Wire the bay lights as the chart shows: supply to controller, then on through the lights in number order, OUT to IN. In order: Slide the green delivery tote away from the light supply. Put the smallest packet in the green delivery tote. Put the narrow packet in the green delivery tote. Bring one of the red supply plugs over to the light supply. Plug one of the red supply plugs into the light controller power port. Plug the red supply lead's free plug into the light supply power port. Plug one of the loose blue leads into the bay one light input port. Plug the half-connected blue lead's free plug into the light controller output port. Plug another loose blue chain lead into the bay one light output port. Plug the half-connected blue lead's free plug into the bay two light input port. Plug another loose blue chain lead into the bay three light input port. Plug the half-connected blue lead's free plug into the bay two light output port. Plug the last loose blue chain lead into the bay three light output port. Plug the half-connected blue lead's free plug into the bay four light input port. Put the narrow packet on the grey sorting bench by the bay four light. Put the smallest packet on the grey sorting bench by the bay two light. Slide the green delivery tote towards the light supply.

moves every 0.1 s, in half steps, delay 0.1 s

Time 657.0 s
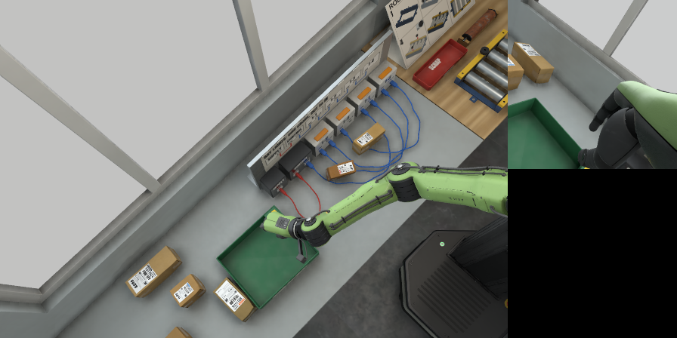C569 R458854322478597504410478538017t515524624i515569625m507544574r490540566e558802344

R518540509521468496500
R521540508519468495500
R522540506519470495500
R524540507519470495500
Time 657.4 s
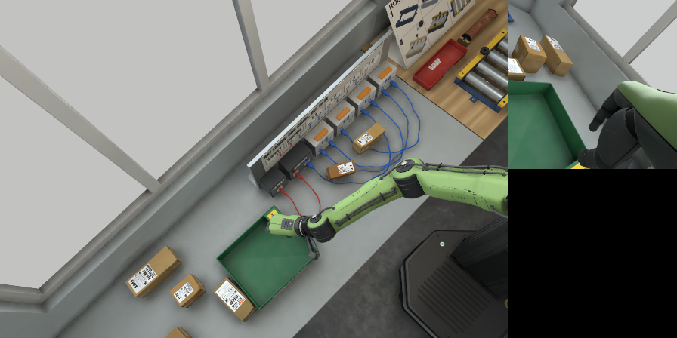C569 R462862324479597514404478514017t515524624i515569625m507544574r490540566e561804347

R525540508521470496500
R527542509521468496500
R528542507521468496500
R530540509520470498500
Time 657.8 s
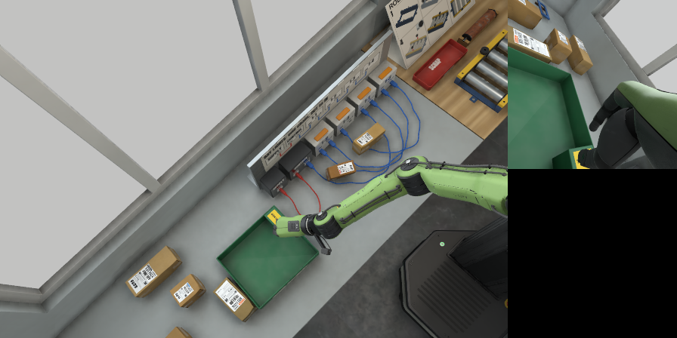C569 R467870326478595523403481489017t515524624i515569625m507544574r490540566e565806349

R532538510518470497500
R531536511518472497500
R525532508515476498500
R520524505513482498500
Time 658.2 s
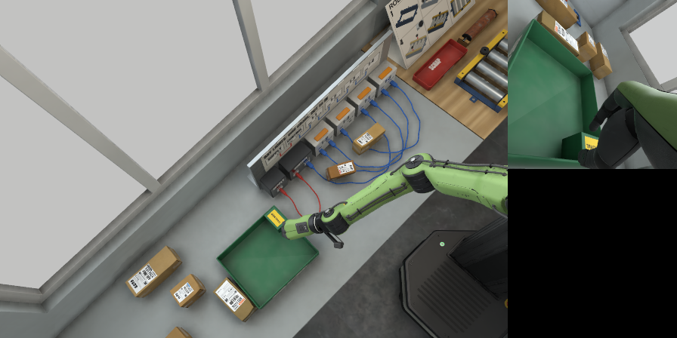C569 R473878329475592531407486467017t515524624i515569625m507544574r490540566e569807351

R517516503508488498500
R509508501
R503504499500498500500
hold
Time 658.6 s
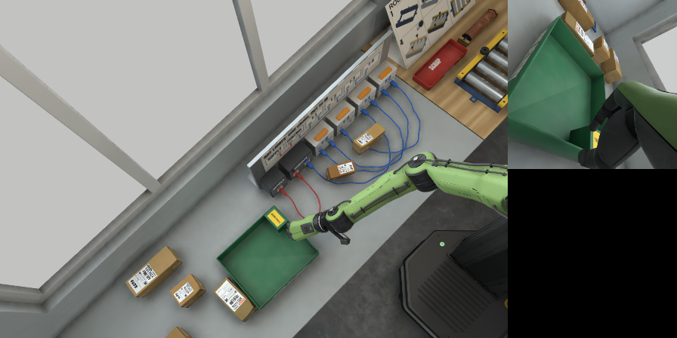C569 R475880330473590534409488459017t515524624i515569625m507544574r490540566e571808352

hold
R500506500504494500500
R503514499509486501500
R503522499515478502500
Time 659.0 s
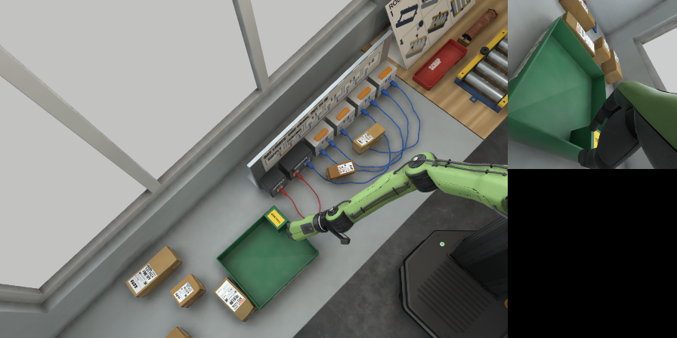C569 R475882330472590534411489456017t515524624i515569625m507544574r490540566e571808351

R503526499520474502500
R503528499520472502500
R504528498517474503500
R503526499514480504500
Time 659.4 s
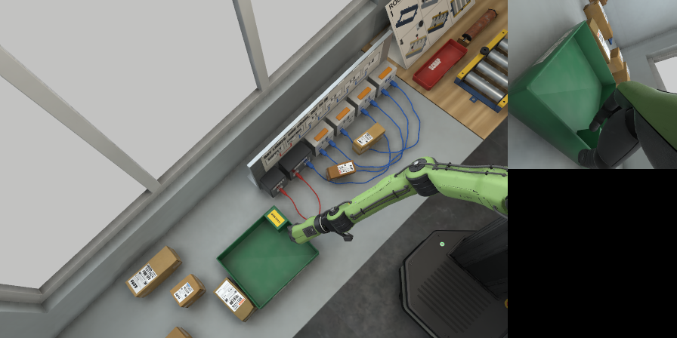C569 R476887330464584540420494440017t515524624i515569625m507544574r490540566e571811348

R503524499511488502500
R503524499504494500500
R503520499
R502512501500500500500
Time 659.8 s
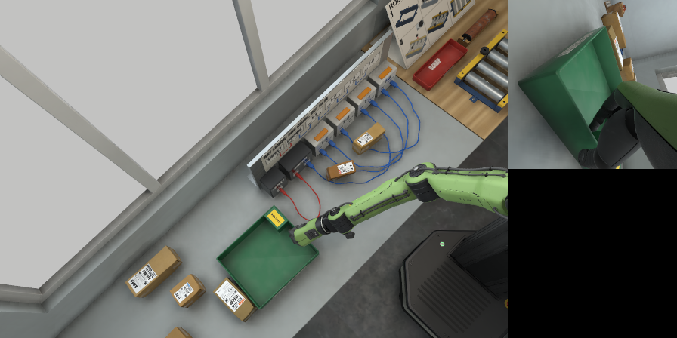C569 R476892330460582541426497433017t515524624i515569625m507544574r490540566e571812344

hold
hold
R501500498
Rt500505500i500495500
hold
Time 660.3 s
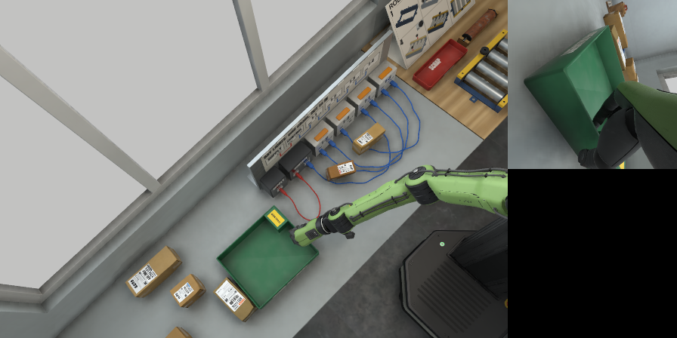C569 R476893330460582541426497433017t515525624i515569626m507544574r490540566e571812344

Rt500505500i500494500
Rt500505500i501494500
Rt500504500i501494500
Rt500504500i501494500
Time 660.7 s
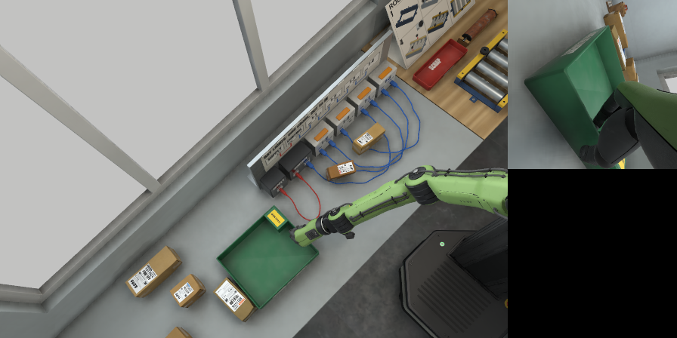C569 R476893330460582541426497433006t515531624i516561626m507544574r490540566e571812343

Rt500505500i501494500
Ri501494500
Rt500505500i501494500
Rt500505500i500495499
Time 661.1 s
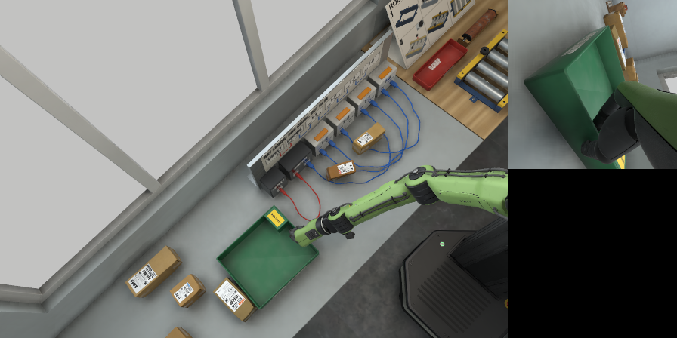C569 R476893330460582541426497433000t515537625i517555626m507544574r490540566e571812343

Rt500505500i500499499
Rt501510497i502488496m500500499r500500499
R502500501t502519491i504478490m500500497r500500497
R512500500499500497500t503527486i506470484
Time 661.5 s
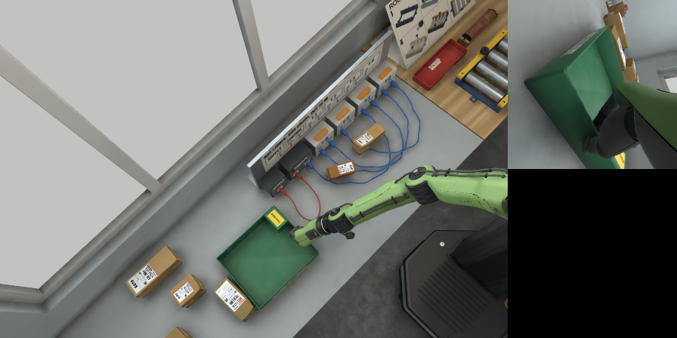C569 R476893330460582541426497433000t515539625i517554626m507544574r490540566e571812344

R526500499m500500497r500500497
R537500501498500496500i505473485m500500497r500500497
R539500500498500496500i505473486m500500497r500500497
R538500502499500495500m500500497r500500497
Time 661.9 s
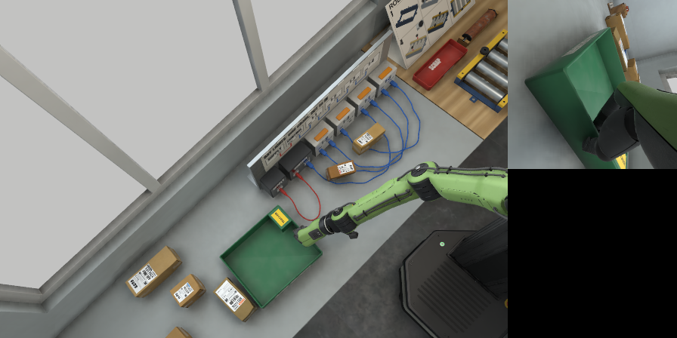C569 R481893330462583540426498433000t515539624i517552625m507544569r490540562e575812348

R537500501499500495500
R536500505499500495500t503526488i505471485m500500497r500501497
R537500508499500495500
R537500513m500500497r500501498
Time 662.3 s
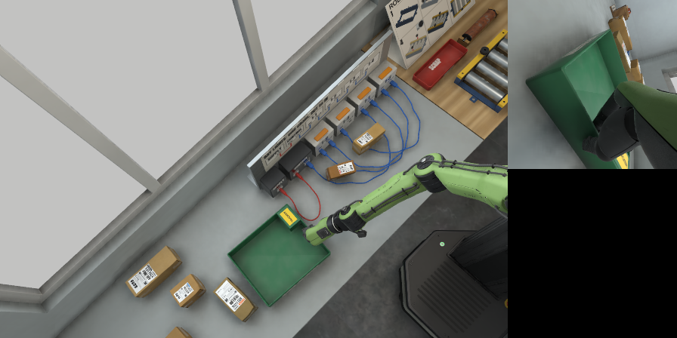C569 R488893330465585539426500433000t516540624i517552626m507544566r490541558e579811354

R536500514498500496500
R533500519499500497500m500501498r500501499
R531500523500500496500
R529500526
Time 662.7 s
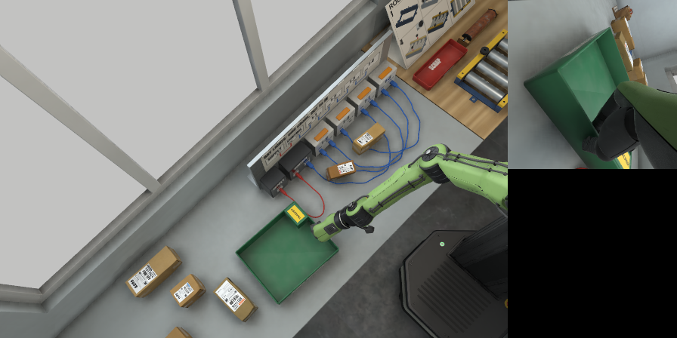C569 R495893334467586539426501433000t516540624i517552626m507545563r490542557e583808360

R530500525500500496500
R530500527500500496500
R529500526500500496500
R526500523
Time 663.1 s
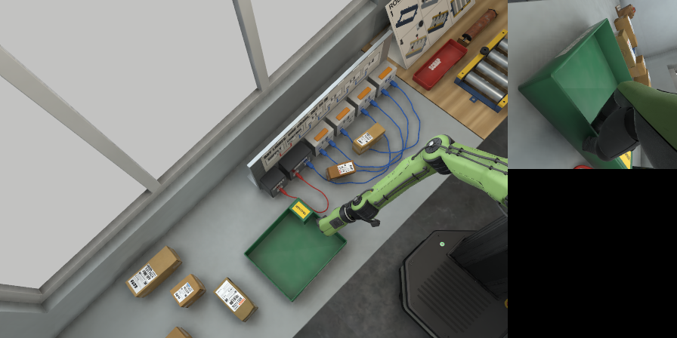C569 R501893339469587539426503433000t515539624i517552626m507545563r490542556e585805365

R520500517499500497500
R513500510
R507500504
hold
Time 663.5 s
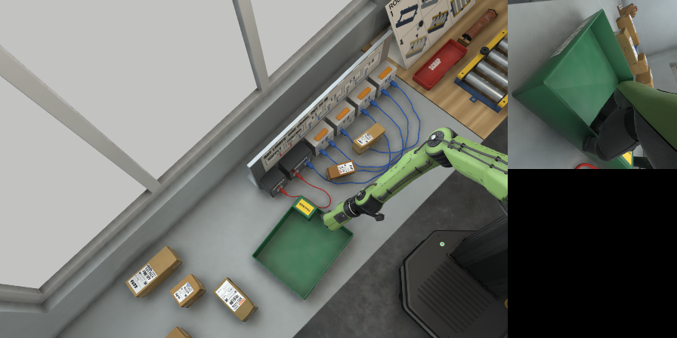C569 R504893342470588538426504433000t515539624i517552626m507545563r490542556e586803368

hold
Rt502514495i502485494
Rt501500500i500499500
Rt500499500i500501500
Rt500497500i500502500
Rt500497500i500504500
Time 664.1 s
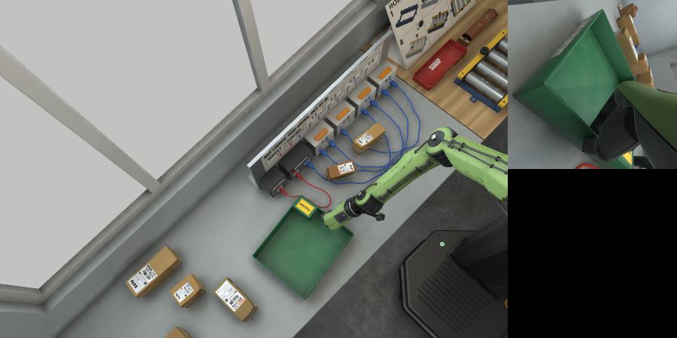C569 R504893342471588538426504433000t514537624i516553626m507545563r490542556e586803368

Rt500493500i499510499m500499503r500499502
Rt501487500i499517498m500499507r500499505
Rt501490500i499517497m500498505r500499505
Ri499509500m500498504r500499506
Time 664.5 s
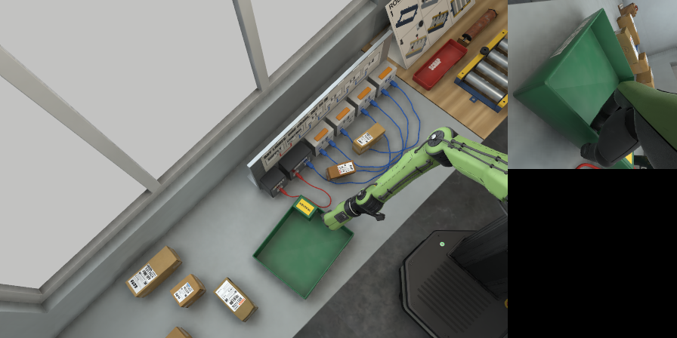C569 R504893342471588538426505433012t515527624i516565625m507544568r490541560e586803368

Rt500499500i499502501m500500505r500499505
Ri500498501
hold
R500492500
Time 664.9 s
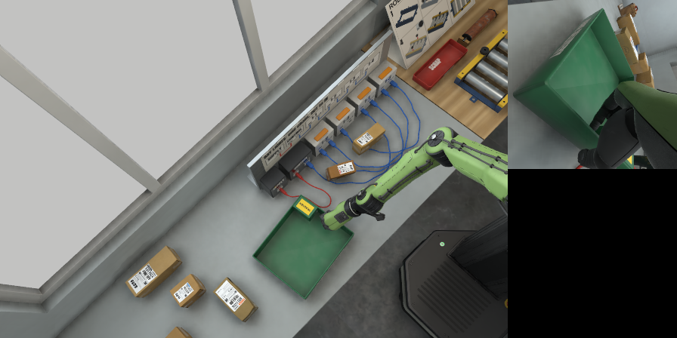C569 R504893342471588538426505433017t515524624i515570625m507543573r490540565e586803368

R500478500m500500501
R499456502500502500500
R496436502503504499500
R488432509506512501500
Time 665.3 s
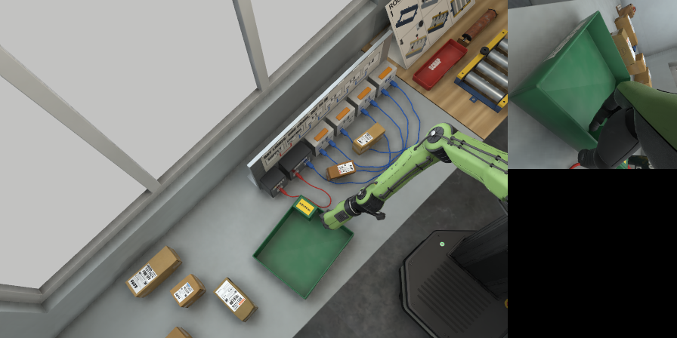C569 R504887342471588539425505434017t515524624i515569625m507543574r490540566e583797373

R474442520511524502500
R468458530512534503500
R468468534511538504500
R474478540511538504500
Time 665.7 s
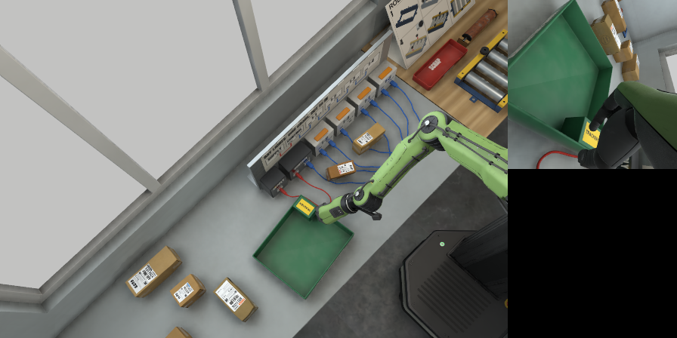C569 R499876347478584549415508449017t515524624i515569625m507543574r490540566e578792375

R480486542510538503500
R489492542511538502500
R492494542509538501500
R496494542509538501500
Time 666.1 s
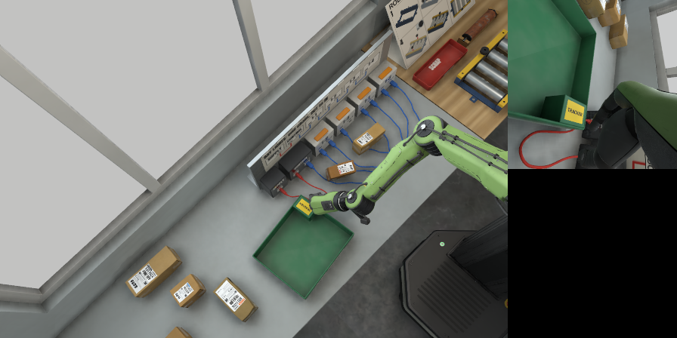C569 R496873356491580559404509474017t515524624i515569625m507543574r490540566e576795371

R498492543509538501500
R502492543509538501500
R505492543509538501500
R509490540509538501500
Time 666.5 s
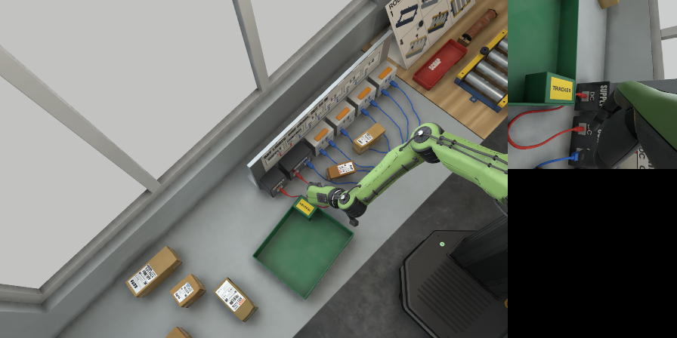C569 R497872365508577564400509502017t515524624i515569625m507543574r490540566e573797367

R511488539512538500500
R514490539510536499500
R516494535509532501500
R515496530507526500500
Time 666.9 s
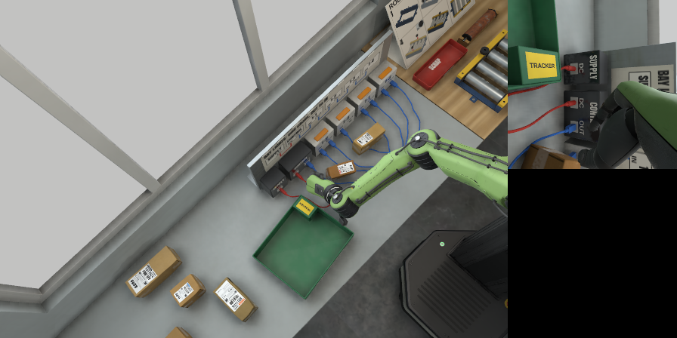C569 R500871373525572565404508528017t515524624i515569625m507543574r490540566e571799364

R514498523504520500500
R509498512504512500500
R506498506502506501500
hold
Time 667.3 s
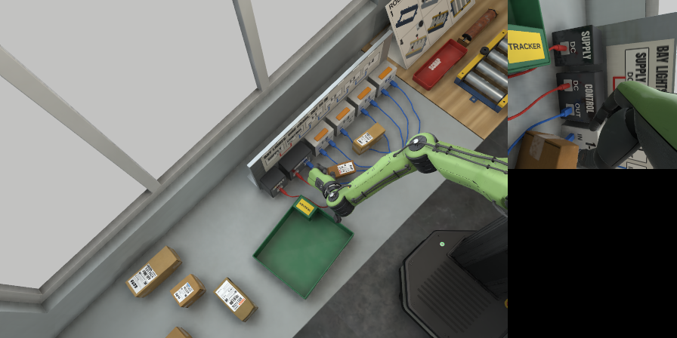C569 R503870377533570563409506540017t515524624i515569625m507543574r490540566e570800363

hold
hold
B503500500
B512500500
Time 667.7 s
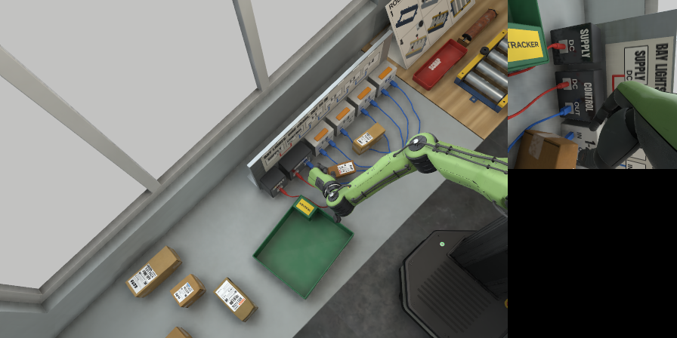C569 R503870377533570563409506541017t515524624i515569625m507543574r490540566e570799363

R498500499 B525500500
R495500497501500498500 B539500500
B550500499
B558500499
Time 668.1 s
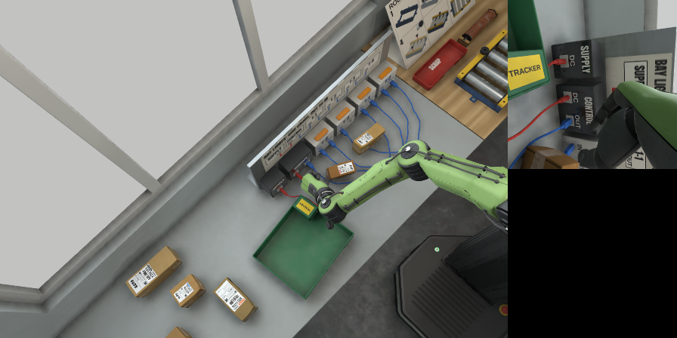C569 R492870368533570563409506541017t515524624i515569625m507543574r490540566e560799353

B564500499
R501500498 B567500500
B566500499
B561500499
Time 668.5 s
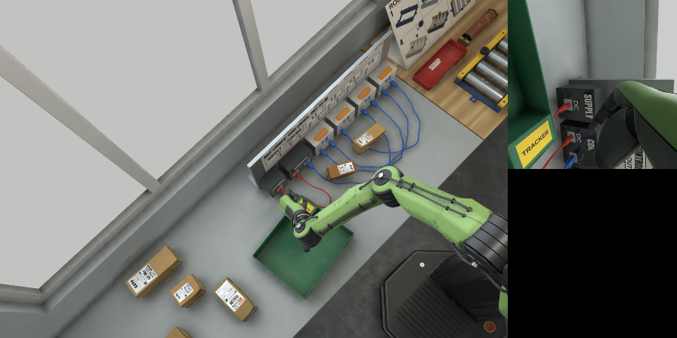C569 R473870349533570563409506541017t515524624i515569625m507543574r490540566e540800335

B554500499
B545500500
B534500500
B520500500
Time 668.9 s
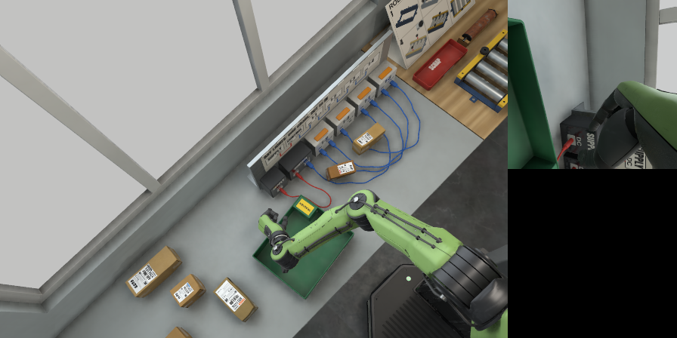C569 R458870336534570563409507541017t515524624i515569625m507543574r490540566e526800322

hold
hold
hold
hold
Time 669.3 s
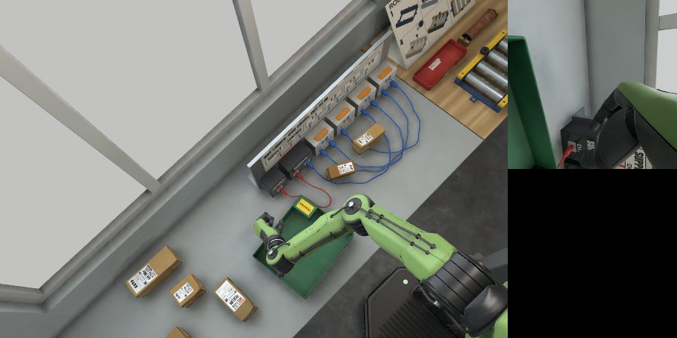C569 R458870336533570563409506541017t515524624i515569625m507543574r490540566e525800321

hold
R497516498495508504500
R498532499490514508500
R500548500486522512500
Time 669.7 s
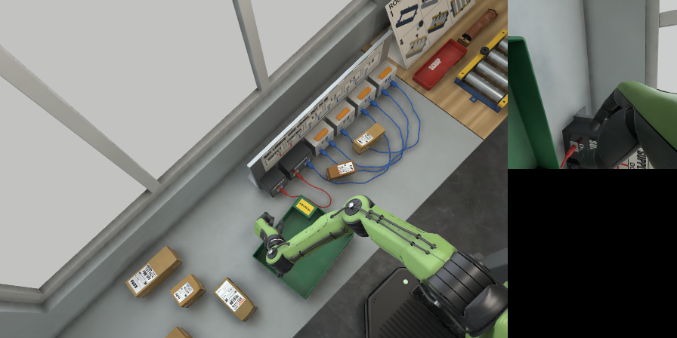C569 R457873335534573559411505545017t515524624i515569625m507543574r490540566e524801319

R497556501485528514500
R496558500485528514500
R497554501485524514500
R500546500488518512500
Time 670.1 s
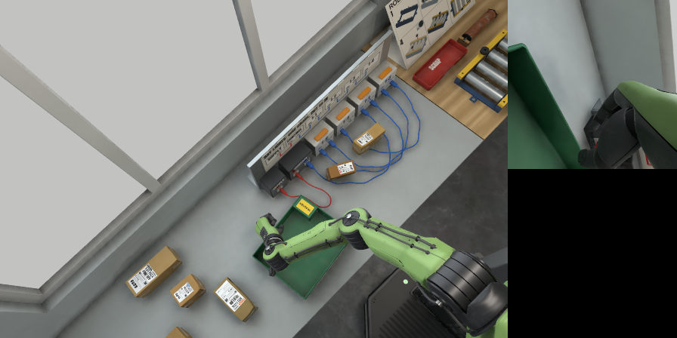C569 R456885335537582544421503561017t515524624i515569625m507543574r490540566e521805310

R502538501490510508500
R502530501492504505500
R502524501493500503500
R500514500
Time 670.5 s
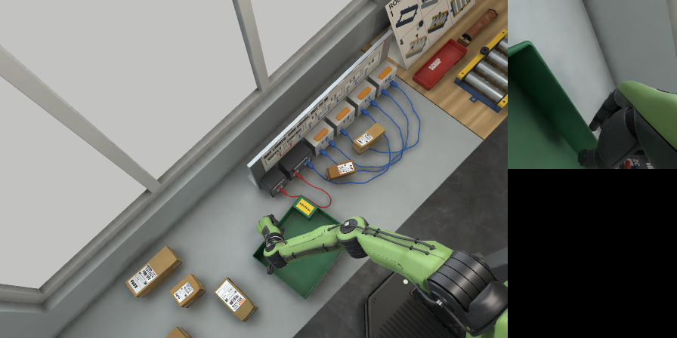C569 R457892335536586537424504564017t515524624i515569625m507543574r490540566e520807306

hold
R500500500499500502500
hold
hold
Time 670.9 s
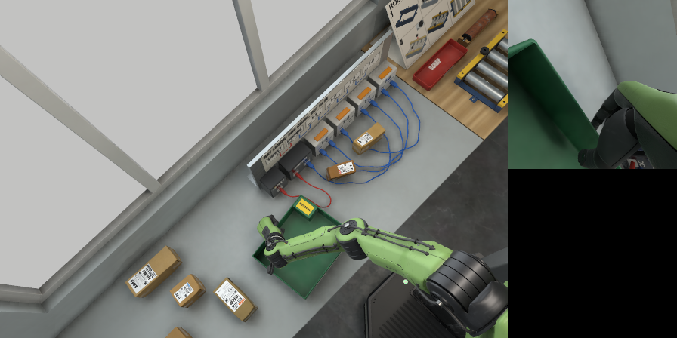C569 R457893335535587536423504564017t515524624i515569625m507543574r490540566e520807306

Rt500504500i500496500
Rt500505500i500495500
Rt500505500i500495500
Rt500505500i500495500
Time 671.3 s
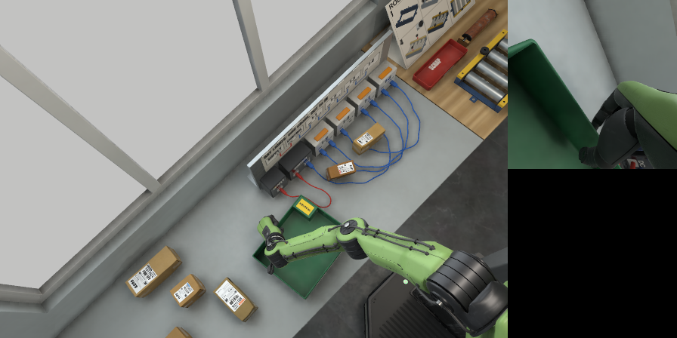C569 R457893335535587536423504564010t515529624i515565625m507543574r490540566e520807306

Rt500504500i500495500
Rt500504500i501495500
Rt500504500i501495500
Rt500505500i501495500
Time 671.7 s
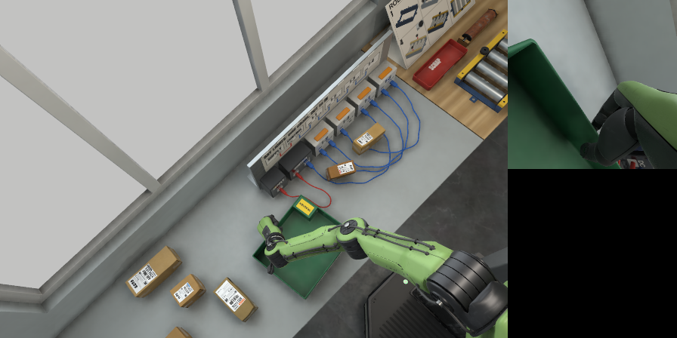C569 R457893335535587536423504564002t515534624i516559626m507543574r490540566e520807306

Rt499505500i500495500
Rt499505500i500495500
Rt500505500i500495500
Rt501506498i501494498
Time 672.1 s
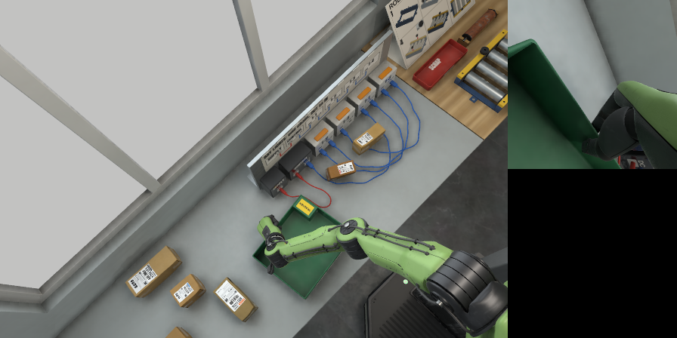C569 R457893335535587536423504564000t515538625i516554626m507543574r490540566e520807306

Rt502516493i503484492m500500497r500501498
Rt503526487i505475486r500500497
Rt503528486i505475485m500500497r500500497
Rt503528487i505474486m500500497r500500497
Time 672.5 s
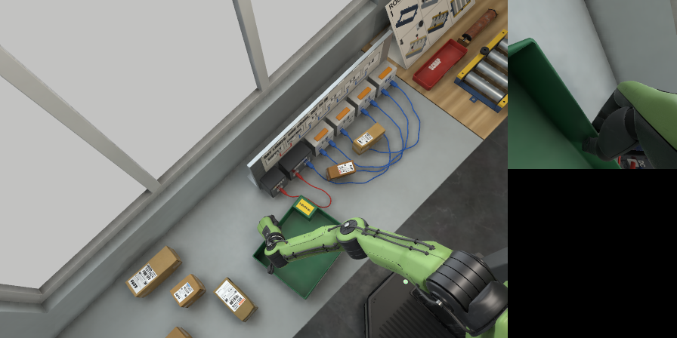C569 R457893335535587536423504564000t515540624i517552625m507543571r490540563e520807306

R500498500m500500497r500500497
R502498508503500499500m500500497r500500497
R506496517m500500497r500501497
R508498526504500500500
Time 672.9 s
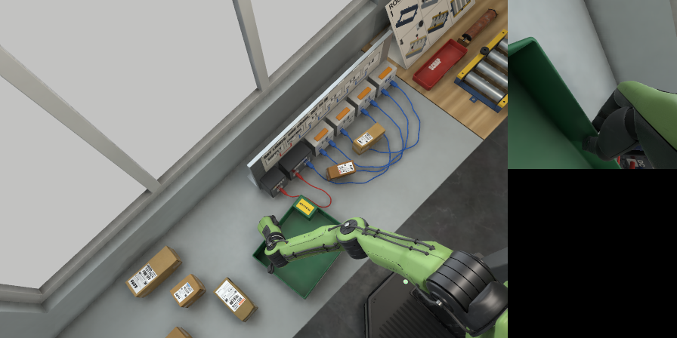C569 R457893336535586537423503564000t516540624i517553625m507544567r490541559e520807307

R508498526t502526488m500500497r500501498
R508498526
R506498525502500501500m500501498r500501498
R505498524502500501500
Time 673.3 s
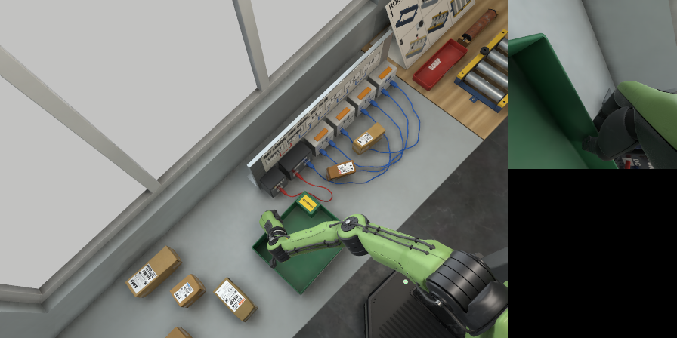C569 R459893342534585539423502564000t516540624i517553625m507544564r490542557e521806309

R505498519502500501500
R504498512
hold
hold
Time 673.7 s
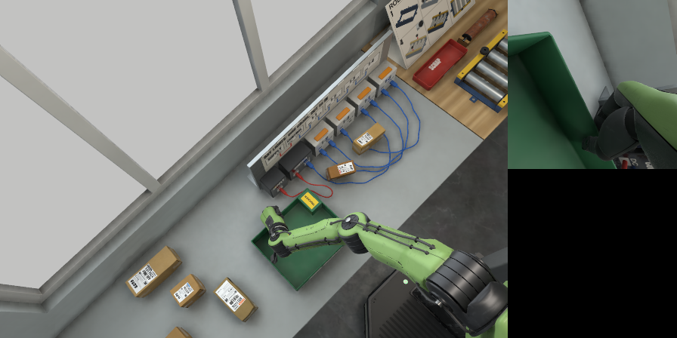C569 R459893345534585540424501564000t516540624i517553625m507545564r490542556e522806310

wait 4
R501496498
hold
hold
hold
Rt500513495i502485494
Rt500501500i500499500
Rt500498500i500501500
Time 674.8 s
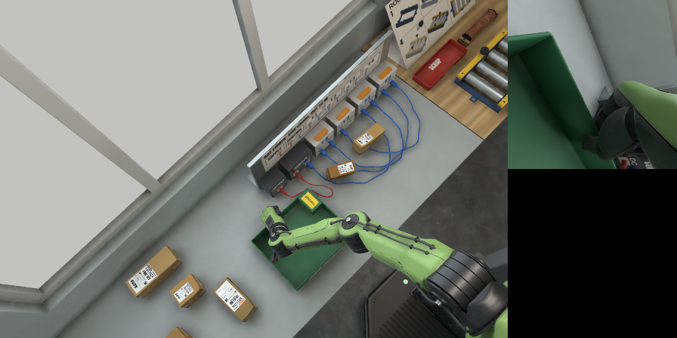C569 R460893345534585540423500564000t516540624i516554626m507545564r490542556e522806310

Rt500497500i500502500
Rt500497499i500503499
R501500498t500493500i500508500m500500502r500499502
Rt499485501i499516500m500499505r500499505
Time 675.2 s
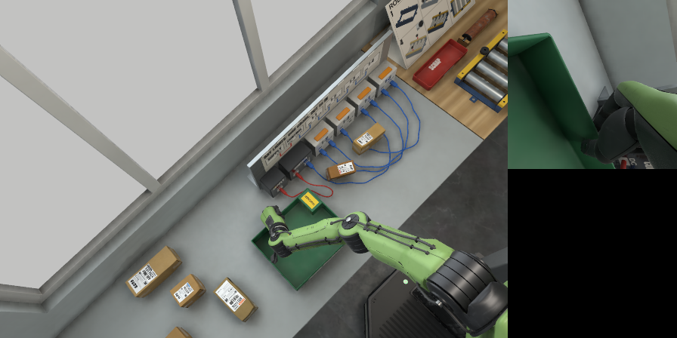C569 R459892345534585540423500564001t516535624i516558625m507545564r490542556e522806310

Rt499485501i499516500m500499504r500498506
Rt499489500m500498505r500499506
Rm499500506r500499505
hold
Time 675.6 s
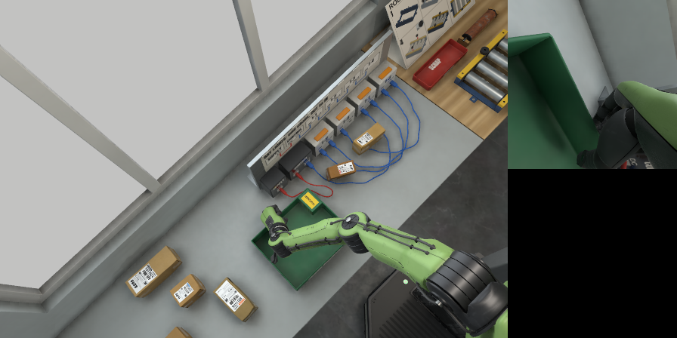C569 R459893345534585540423501564023t515520624i515574625m507543571r490540564e522806310

Rr500500502
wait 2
R500492500501500498500
R500482500505500496500
R499464497510500494500
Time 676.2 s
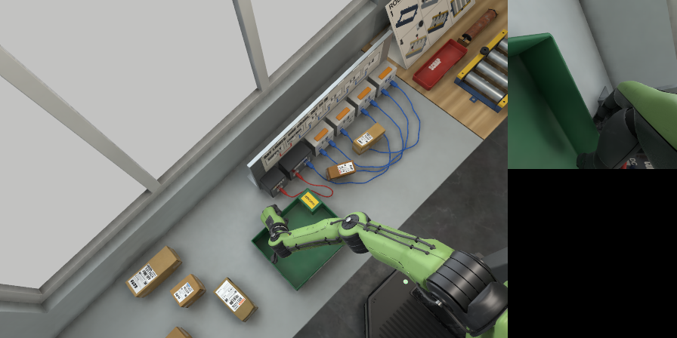C569 R460892345535585541423500564025t515519624i515575625m506543574r490540566e522805310

R499446497515500495500
R502432489517498494500
R511428474516496493500
R521428457516494493500
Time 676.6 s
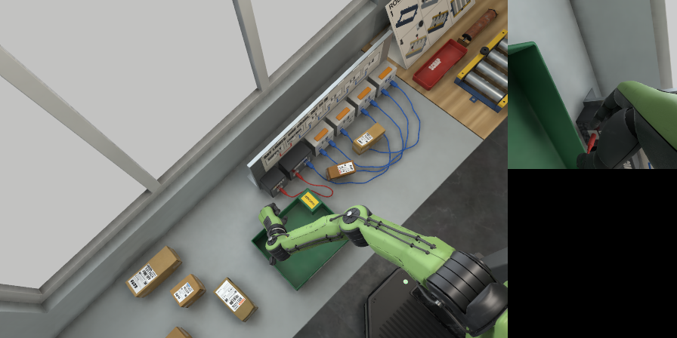C569 R460880343537579549423497563025t515519624i515575625m506543574r490540566e524802317

R528428449515494495500
R535426446514494497500
R536426447511492497500
R537430450511492497500
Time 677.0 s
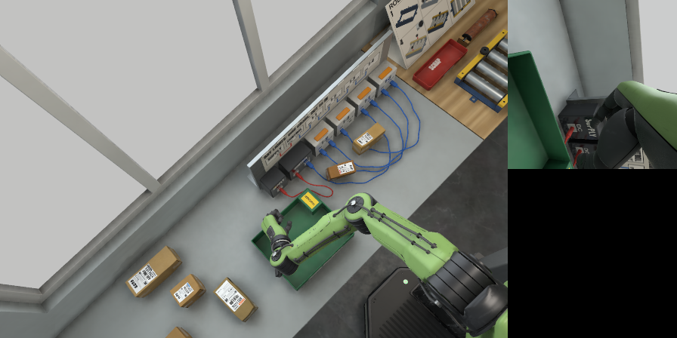C569 R466865333537572558419493559025t515519624i515575625m506543574r490540566e527798324

R533438457508494498500
R528452465507496497500
R519464476505498499500
R513478487503498499500
